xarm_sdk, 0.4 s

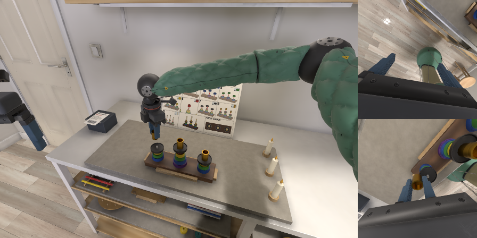R 702 79 150, 0 0 -100, -82 -57 0, 26. L 447 364 326, 0 0 -100, 0 -100 0, 110. Camera 150 1 585, 83 -3 -55, -4 -100 0
right.set_servo_cartesian([701.8, 78.7, 149.9, -179.9, -0.2, -55.3])
right.set_gripper_position(205)
left.set_servo_cartesian([446.5, 363.7, 326.4, 179.8, 0.0, 0.0])
left.set_gripper_position(850)

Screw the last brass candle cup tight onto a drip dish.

right.set_servo_cartesian([669.9, 71.0, 144.1, -180.0, 0.0, -39.8])
right.set_gripper_position(4)
left.set_servo_cartesian([446.7, 363.8, 326.3, 179.8, 0.0, 0.0])
